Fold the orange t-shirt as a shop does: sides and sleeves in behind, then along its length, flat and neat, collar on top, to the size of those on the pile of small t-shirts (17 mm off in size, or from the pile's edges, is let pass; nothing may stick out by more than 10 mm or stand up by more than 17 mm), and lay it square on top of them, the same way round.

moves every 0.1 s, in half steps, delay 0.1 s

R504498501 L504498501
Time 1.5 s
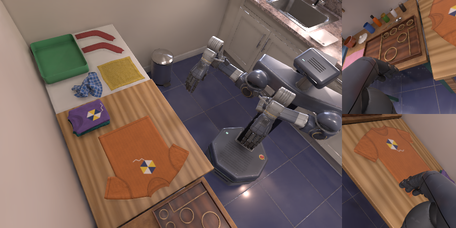C557 R559729451500600500438500422096t515488623i521606624m504606625r487607622l472604602e596736515 L617722371500600500562500578096t515512623i521394624m504394625r487393622l472396602e659734424

R504496501 L504496501
R503488499e500492500 L502490501e501490498
R503480499e500482500 L503480499e500482500
R504472500e500474500 L504472500e500472500
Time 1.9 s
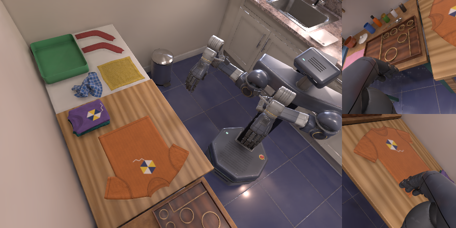C557 R559726451500600500438500422096t515488623i521606624m504606625r487607622l472604602e596734515 L617719371500600500562500578096t515512623i521394624m504394625r487393622l472396602e659731424

R504462501e498468499 L504464500e500466500
R502456501e497462497 L504458501e499460497
R503456499e498460499 L502456501e499458497
R504462501e500466500 L503462499e500464500
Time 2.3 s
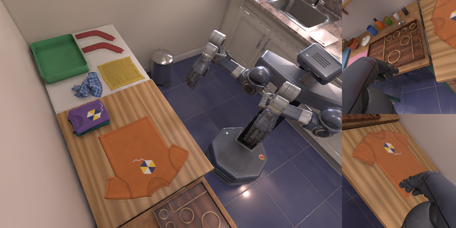C557 R559717451500600500438500422096t515488623i521606624m504606625r487607622l472604602e595725514 L617711371500600500562500578096t515512623i521394624m504394625r487393622l472396602e658723424

R504462501e500466500 L504462500e500464500
R502460501e500462500 L504460501e500462500
R503460499e500462500 L504460501e500462500
R504462500e500464500 L503462499e500464500
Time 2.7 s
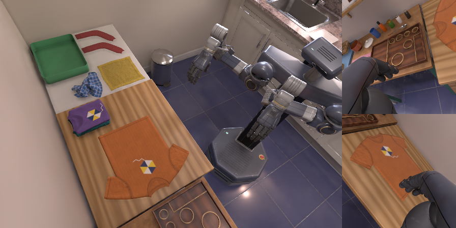C557 R559710451500600500438500422096t515488623i521606624m504606625r487607622l472604602e595719514 L617703371500600500562500578096t515512623i521394624m504394625r487393622l472396602e658716424

R504460501e500462500 L503460499e500462500
R504460501e500464500 L504462501e500462500
R504464501e500468500 L504466501e501468503
R504462500e500466500 L504462501e500464500
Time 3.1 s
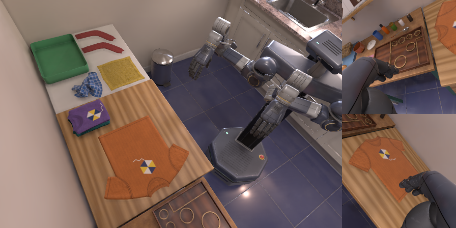C557 R559701451500600500438500422096t515488623i521606624m504606625r487607622l472604602e595711514 L617695371500600500562500578096t515512623i521394624m504394625r487393622l472396602e658708424

R503456499e500460500 L504458500e500458500
R503454499e500458500 L504456500e500458500
R504456501e500458500 L502456501e500458500
R504460501e502462501 L502460501e500460500
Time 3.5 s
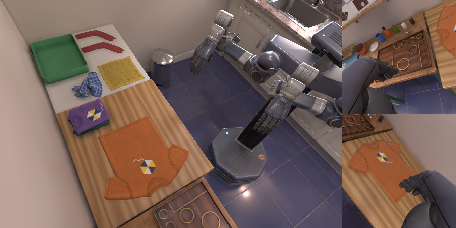C557 R559691451500600500438500422096t515488623i521606624m504606625r487607622l472604602e595699514 L617684371500600500562500578096t515512623i521394624m504394625r487393622l472396602e658697424

R504458501e500460500 L504458500e500458500
R504460501e500462500 L504460500e500460500
R504464500e500466500 L504464501e500466500
R503466499e500468500 L504466501e500468500
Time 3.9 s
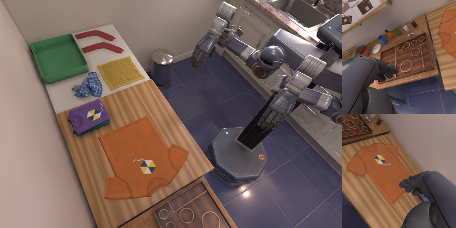C557 R559682451500600500438500422096t515488623i521606624m504606625r487607622l472604602e595691515 L617676371500600500562500578096t515512623i521394624m504394625r487393622l472396602e658688424

R503464499e498468499 L504466500e500466500
R504466501e498470499 L504468500e499468502
R504464501e500466500 L504464501e499464502
R504458501e500460500 L504456501e500458500
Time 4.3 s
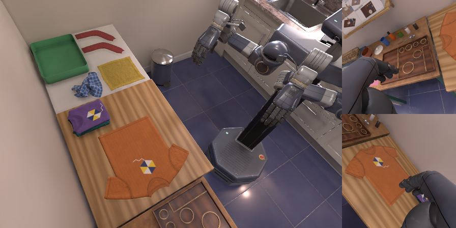C557 R559675451500600500438500422096t515488623i521606624m504606625r487607622l472604602e595683514 L617668371500600500562500578096t515512623i521394624m504394625r487393622l472396602e658680424

R504458500e500462500 L504458501e500460500
R504464500e502466501 L504466500e500466500
R504472500e503472503 L503474499e500472504
R504482501e502484501 L502482501e503484503
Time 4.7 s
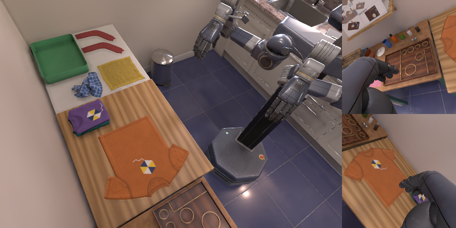C557 R559667451500600500438500422096t515488623i521606624m504606625r487607622l472604602e596675515 L617660371500600500562500578096t515512623i521394624m504394625r487393622l472396602e659672424

Re500496500 L504492501
hold
hold
hold
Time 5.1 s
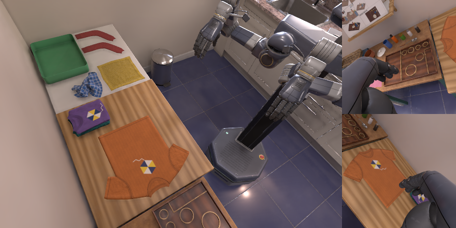C557 R559666451500600500438500422096t515488623i521606624m504606625r487607622l472604602e596674515 L616660371500600500562500578096t515512623i521394624m504394625r487393622l472396602e659672424

R504496500
hold
B501498500
B504492500
B508485500
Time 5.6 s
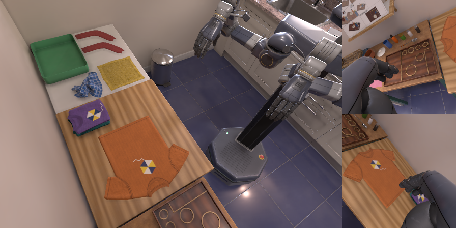C557 R559666451500600500438500422096t515488623i521606624m504606625r487607622l472604602e595674515 L616659371500600500562500578096t515512623i521394624m504394625r487393622l472396602e658672424

B511479500
B514474500
B517468500
B520463500
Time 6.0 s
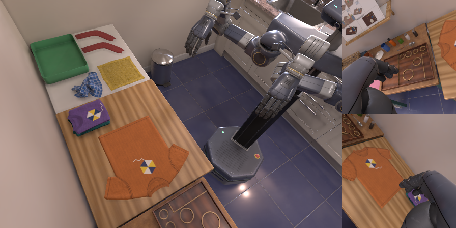C557 R544666454500600500438500422096t515488623i521606624m504606625r487607622l472604602e581674517 L602659373500600500562500578096t515512623i521394624m504394625r487393622l472396602e644672427

B522458500
B524454500
B525451500
B527448500
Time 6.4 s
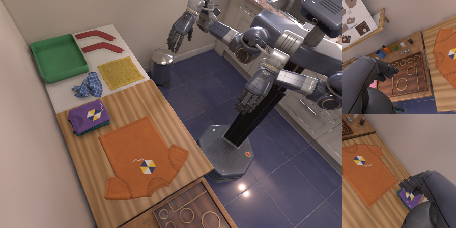C557 R525666457500600500438500422096t515488623i521606624m504606625r487607622l472604602e565674520 L583659377500600500562500578096t515512623i521394624m504394625r487393622l472396602e628672430

B528445500
B529444500
B530444500
B530444500
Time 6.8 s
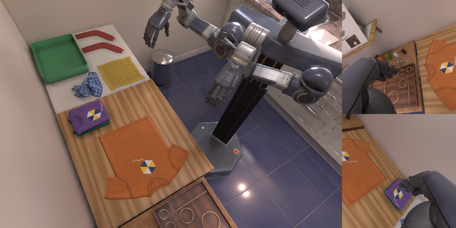C557 R494666463500600500438500422096t515488623i521606624m504606625r487607622l472604602e531674527 L552659383500600500562500578096t515512623i521394624m504394625r487393622l472396602e594672436

B529444500
B529445500
B528447500
B526451500
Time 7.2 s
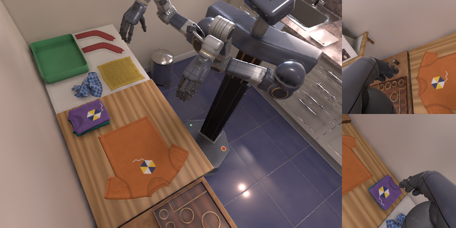C557 R467666468500600500438500422096t515488623i521606624m504606625r487607622l472604602e504674532 L524659388500600500562500578096t515512623i521394624m504394625r487393622l472396602e567672441

B524454500
B522458500
B520463500
B517468500
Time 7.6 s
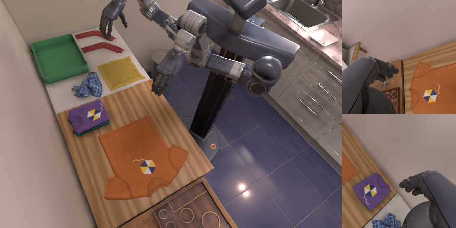C557 R447666472500600500438500422096t515488623i521606624m504606625r487607622l472604602e487674535 L505660392500600500562500578096t515512623i521394624m504394625r487393622l472396602e550672444

B514473500
B511479501
B508485500
B504491500
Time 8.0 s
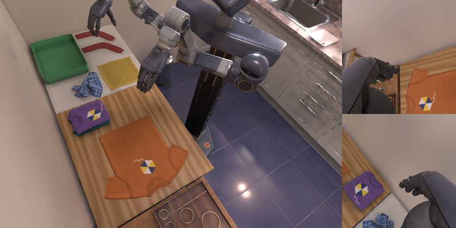C557 R434666474501600500438500422096t515488623i521606624m504606625r487607622l472604602e472674538 L492660394500600500562500578096t515512623i521394624m504394625r487393622l472396602e534672447

hold
hold
hold
hold
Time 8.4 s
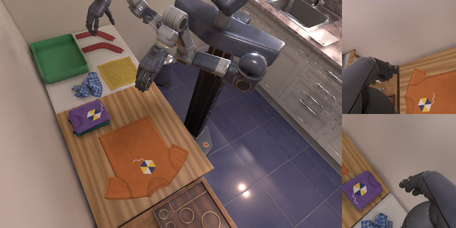C557 R435666474500600500438500422096t515488623i521606624m504606625r487607622l472604602e471674538 L493659394500600500562500578096t515512623i521394624m504394625r487393622l472396602e534672448

hold
hold
hold
hold
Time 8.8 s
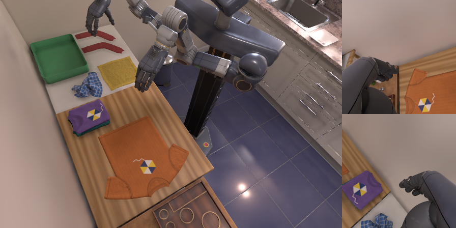C557 R434666474501600500438500422096t515488623i521606624m504606625r487607622l472604602e471674538 L491660394500600500562500578096t515512623i521394624m504394625r487393622l472396602e534672447

hold
hold
hold
L500500496
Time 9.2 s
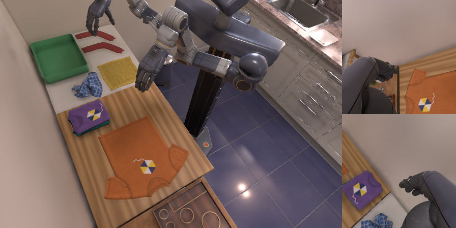C557 R434666474500600500438500422096t515488623i521606624m504606625r487607622l472604602e471674538 L492659394500600500562500578096t515512623i521394624m504394625r487393622l472396602e534672448

L497500486497500503500e493506489
Re498504499 L495500474492498503500e490518475
L492500465490498505500e485526460
L488500453486500508500e484530451
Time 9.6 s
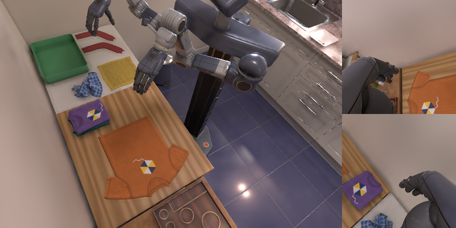C557 R434666474500600500438500422096t515488623i521606624m504606625r487607622l472604602e471674538 L490660389498600495561505579096t515512623i521394624m504394625r487393622l472396602e531675442

L485504443484500509500e485538443
L484508436483500506500e487544433
L483512427479500505500e491548422
L483518421477502504500e498556414
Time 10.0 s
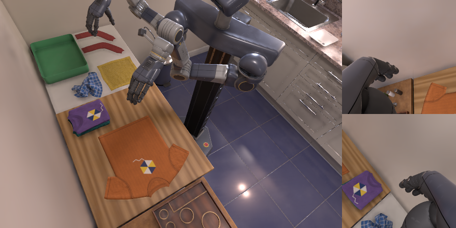C557 R434666474500600500438500422096t515488623i521606624m504606625r487607622l472604602e471674538 L485661374493598481561519577096t515512623i521394624m504394625r487393622l472396602e529684427

L486528418480506503500e506558404
L489538417481508499500e517560399
L491550415482508496500e529562400
L498562416486510492500e541564402
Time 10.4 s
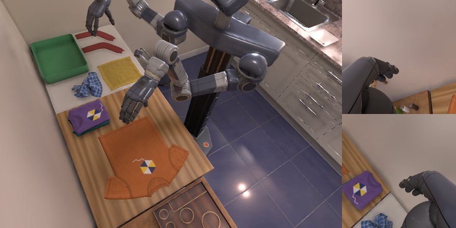C557 R434666474500600500438500422096t515488623i521606624m504606625r487607622l472604602e471674538 L481670354493594467565529570096t515512623i521394624m504394625r487393622l472396602e532698405

L503576420490512492500e552564407
L509588424495514490500e563562413
L519600432502514490500e573558421
L526608442506514489500e579556432
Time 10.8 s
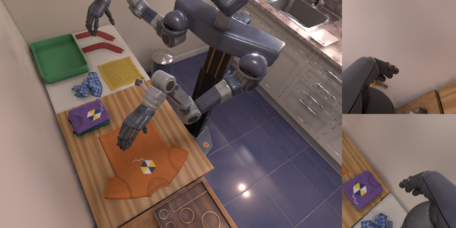C557 R434666474500600500438500422096t515488623i521606624m504606625r487607622l472604602e471674538 L482687339497593463573527563096t515512623i521394624m504394625r487393622l472396602e542708389

L533614453512514492500e581554445
L539614464515512493500e582550458
L543610476519510494500e580542468
L544604487521510495500e574536479
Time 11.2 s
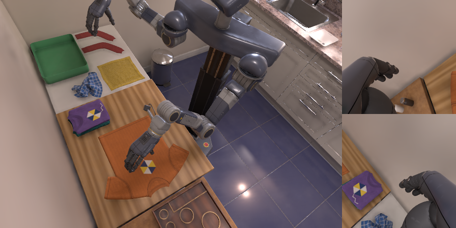C557 R434666474500600500438500422096t515488623i521606624m504606625r487607622l472604602e471674538 L489713329501596472580516557096t515512623i521394624m504394625r487393622l472396602e560720377

L542596497522508498500e567532487
L539584504523506500500e560528493
L536570507521504501500e552524498
L531558509519504501500e542518501
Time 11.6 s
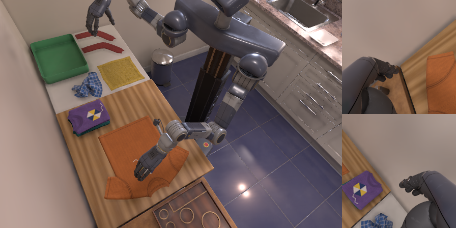C557 R434666474500600500438500422096t515488623i521606624m504606625r487607622l472604602e471674538 L498733329501599489584505555096t515512623i521394624m504394625r487393622l472396602e576728374

L524544509515502501500e533514504
L519530507510502502500e522510504
L512518507508502501500e514506503
Le504502500
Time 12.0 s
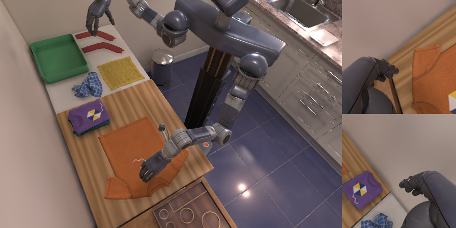C557 R434666474500600500438500422096t515488623i521606624m504606625r487607622l472604602e471674538 L502743332500600500585500553096t515512623i521394624m504394625r487393622l472396602e584732375

hold
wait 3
L504498500
L506498500
hold
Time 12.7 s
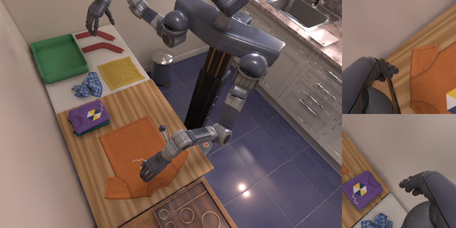C557 R434666474500600500438500422096t515488623i521606624m504606625r487607622l472604602e471674538 L503743332500600500585500553096t515512623i521394624m504394625r487393622l472396602e584732374

hold
hold
R503500499
R500500494497500501500
R496502483495498502500e486512486
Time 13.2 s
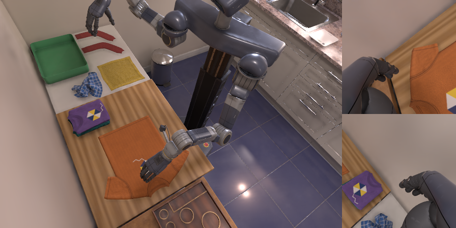C557 R434666474500600499438500422096t515488623i521606624m504606625r487607622l472604602e471675538 L503743332500600500585500553096t515512623i521394624m504394625r487393622l472396602e584732374

R491506473494498504500e477520476
R486510463492498503500e470528467
R484512453490498505500e467538462
R483514442485498505500e462546447
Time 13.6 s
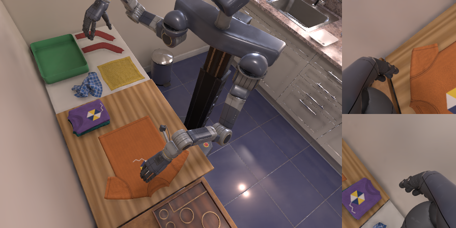C557 R430669465497600493439493421096t515488623i521606624m504606625r487607622l472604602e465681531 L503743332500600500585500553096t515512623i521394624m504394625r487393622l472396602e584732374

R485518432483498504500e463554439
R485522422483498504500e465558429
R488524412481500504500e469562418
R496526404480500501500e476568410
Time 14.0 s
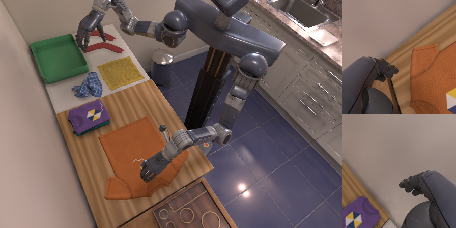C557 R426673450495598482441483421096t515488623i521606624m504606625r487607622l472604602e458690521 L503743332500600500585500553096t515512623i521394624m504394625r487393622l472396602e584732375

R501530400479500499500e486570403
R509536397480500497500e498574399
R516540397481502495500e511574397
R524544396481504493500e525572400
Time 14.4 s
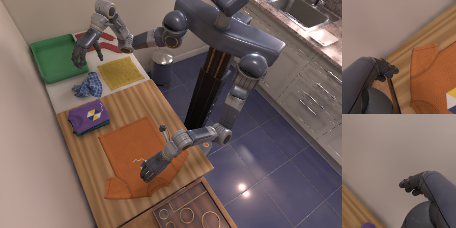C557 R426682424498594465440471426096t515488623i521606624m504606625r487607622l472604602e456710494 L503743332500600500585500553096t515512623i521394624m504394625r487393622l472396602e584732375

R533550401485504490500e541570404
R536564415491508490500e555570412
R532584437501514492500e568570423
R531596456512518492500e578566435
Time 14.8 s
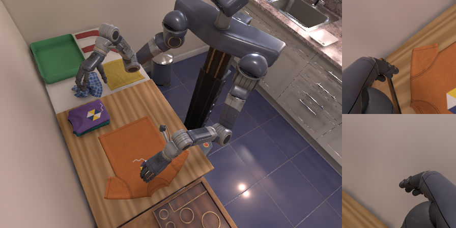C557 R432694406502591458434470431096t515488623i521606624m504606625r487607622l472604602e464722478 L503743332500600500585500553096t515512623i521394624m504394625r487393622l472396602e584732375

R534602472518518492500e583558450
R540602485519516494500e585552468
R542596497521516495500e582544480
R542590507525516497500e576534490
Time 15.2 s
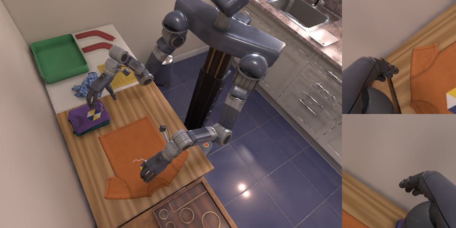C557 R441719400503596472423485438096t515488623i521606624m504606625r487607622l472604602e487738466 L503743332500600500585500553096t515512623i521394624m504394625r487393622l472396602e584732375

R543582516526514499500e570528501
R538572523523510500500e562524506
R533560525521508501500e552518509
R529548526521508501500e541514511
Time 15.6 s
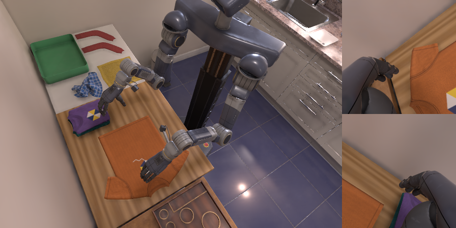C557 R450736405502599490417495444096t515488623i521606624m504606625r487607622l472604602e501744468 L503743332500600500585500553096t515512623i521394624m504394625r487393622l472396602e584732375

R523536524516506502500e532508512
R518526520512504502500e524506511
R512516513508502501500e513504505
R506508507
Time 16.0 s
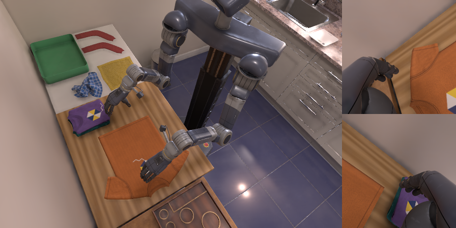C557 R453743410500600499415500447096t515488623i521606624m504606625r487607622l472604602e507745470 L503743332500600500585500553096t515512623i521394624m504394625r487393622l472396602e584732375

R501502503502500501500
hold
R502498501
hold
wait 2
